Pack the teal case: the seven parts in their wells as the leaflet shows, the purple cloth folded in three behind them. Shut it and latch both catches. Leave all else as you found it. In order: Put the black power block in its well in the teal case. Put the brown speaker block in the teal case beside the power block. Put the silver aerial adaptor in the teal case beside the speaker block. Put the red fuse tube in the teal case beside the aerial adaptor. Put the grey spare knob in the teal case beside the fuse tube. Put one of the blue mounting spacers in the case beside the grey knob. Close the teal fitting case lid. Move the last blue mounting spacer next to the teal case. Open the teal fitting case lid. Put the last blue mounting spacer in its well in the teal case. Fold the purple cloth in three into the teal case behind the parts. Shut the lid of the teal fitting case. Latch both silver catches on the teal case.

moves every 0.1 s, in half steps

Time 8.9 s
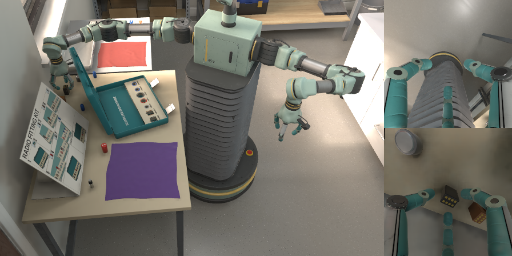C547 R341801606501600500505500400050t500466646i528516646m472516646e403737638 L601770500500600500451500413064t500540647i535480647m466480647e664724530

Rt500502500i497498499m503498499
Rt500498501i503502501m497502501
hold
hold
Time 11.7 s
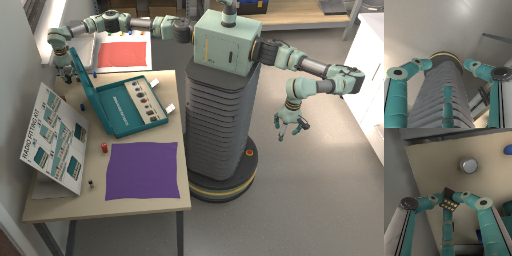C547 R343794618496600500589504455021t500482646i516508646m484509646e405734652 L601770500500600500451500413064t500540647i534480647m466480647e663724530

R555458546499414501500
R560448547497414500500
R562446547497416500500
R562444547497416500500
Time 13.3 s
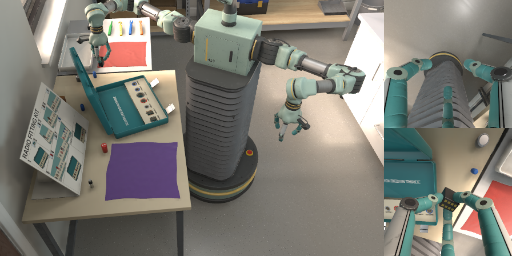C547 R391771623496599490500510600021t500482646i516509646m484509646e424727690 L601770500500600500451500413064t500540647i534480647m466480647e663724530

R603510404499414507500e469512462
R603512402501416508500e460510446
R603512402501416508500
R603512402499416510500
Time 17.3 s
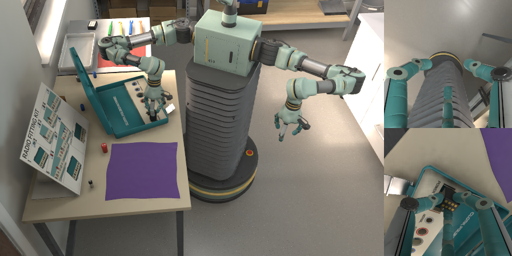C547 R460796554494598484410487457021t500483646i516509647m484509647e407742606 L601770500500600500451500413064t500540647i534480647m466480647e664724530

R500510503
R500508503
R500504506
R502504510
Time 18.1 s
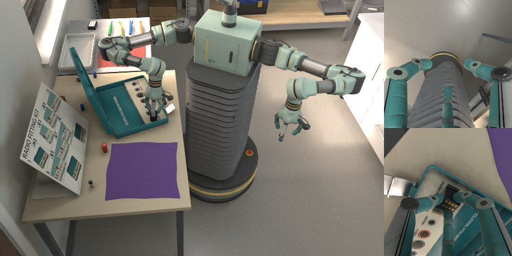C547 R461798556494598483410487458021t500483646i516510647m484510647e407743607 L601770500500600500451500413064t500540647i534480647m466480647e664724530

R502506504506500500500
R500506497513500498500
R498506493518500497500
R497506492521500494500
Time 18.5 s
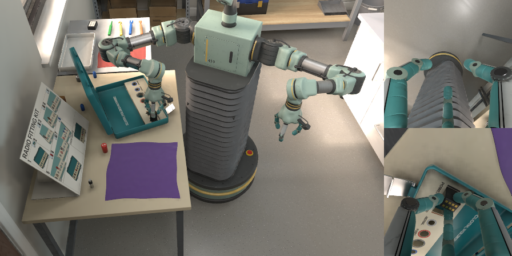C547 R460799555494599489410490457021t500483646i516510647m484510647e408743605 L601770500500600500451500413064t500540647i534480647m466480647e664724530

R496506489520500496500
R498506490517500496500
R497506492513500498500t500509495i481492490m520492489
R498506496
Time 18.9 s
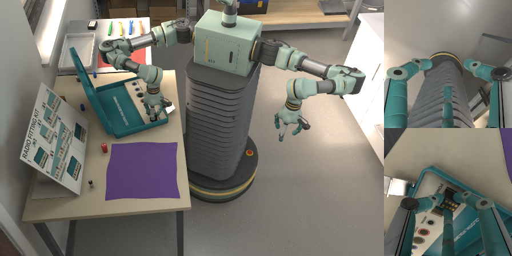C547 R460800554497600499410497456021t500483645i516510647m484510647e409743601 L601770500500600500451500413064t500540647i534480647m466480647e664724530

R499508499504500498500
Ri481493491m519492490
hold
hold
hold
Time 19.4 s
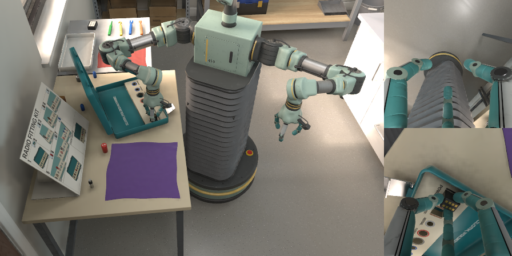C547 R460801554497600500410498456021t500483645i516510647m484510647e409744600 L601770500500600500451500413064t500540647i534480647m466480647e664724530

Rt500505498i490496496m510496496
Rt500499500i499500500m501500500
Rt500498500i501501500m499501500
Rt500497500i502501500m498501500
Rt500497500i503502500m497502500
Rt500494500i506504499m494504499
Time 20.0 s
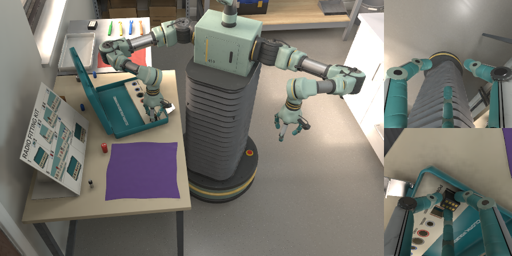C547 R460801554497600500410498456026t500480645i519511647m481511647e409744600 L601770500500600500451500413064t500540647i534480647m466480647e664724530

Rt500494500i505503499m495503499
Rt500495501
hold
Rm499500500
R500486500t500499500i502500501
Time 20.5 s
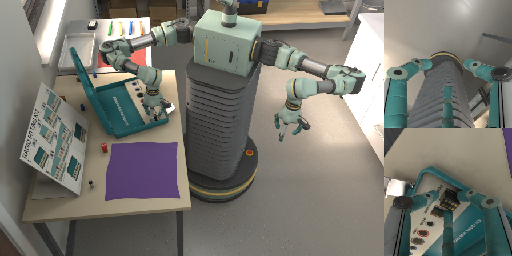C547 R460801554497600500410498456038t500473646i522514646m476514646e409744600 L601770500500600500451500413064t500540647i534480647m466480647e664724530

R500464500i503500501
R491442510499512501500i502500501
R475430531499532501500
R454438552496556502500i499500500
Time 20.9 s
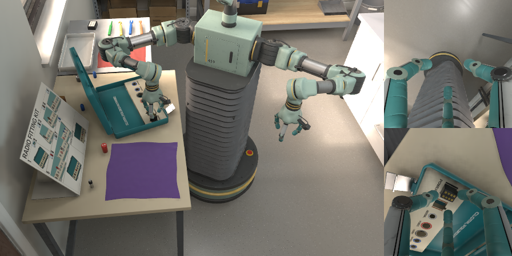C547 R459794555497600500408497462040t500472646i525514647m476514646e408739602 L601770500500600500451500413064t500540647i534480647m466480647e664724530

R439456569494572500500
R430474577494582500500
R427484580496588499500
R426486581496590499500
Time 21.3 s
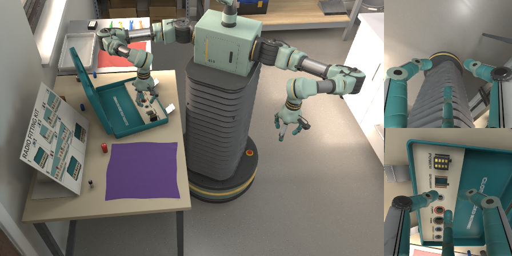C547 R448788567496600498400496506040t500472646i524514647m476514646e404737620 L601770500500600500451500413064t500540647i534480647m466480647e664724530

R426486581494588500500
R427486580494588500500
R427486580494588500500
R427486580494588500500
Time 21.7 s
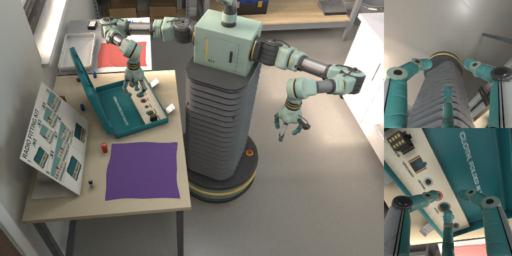C547 R435786580496600497417498556040t500472646i524514647m476514646e404736643 L601770500500600500451500413064t500540647i534480647m466480647e664724530

R427486580494588500500
R427484580493588499500
R427484580493588499500
R427484580493588496500
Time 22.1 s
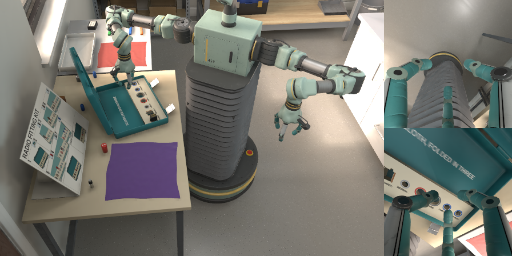C547 R422784593495600496456501590040t500472646i524514647m476514646e409731664 L601770500500600500451500413064t500540647i535480647m466480647e663724530

R427486580493588496500
R427486580493588496500
R427486580493588499500
R427486580493586499500
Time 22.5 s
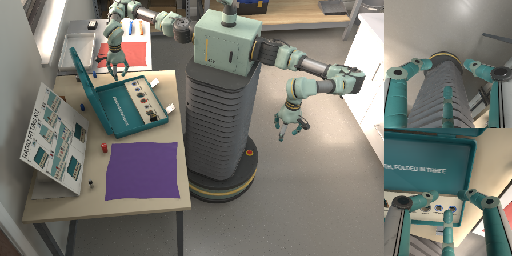C547 R410782607494600494507506600040t500472646i524514647m476514646e417727680 L601770500500600500451500413064t500540647i534480647m466480647e663724530

R427486580491586498500e544496562
R421484574490588496500e537504552
R414482568490588496500
R397482556488588495500
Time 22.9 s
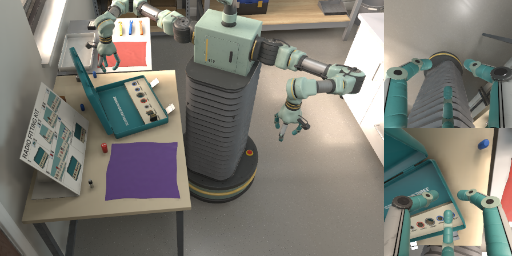C547 R396779619493599492556510582040t500472646i524514647m476514646e424727690 L601770500500600500451500413064t500540647i534480647m466480647e663724530

R382480543486586495500
R366478525481586497500
R353476509478584494500e465518455
R353480491477582493500
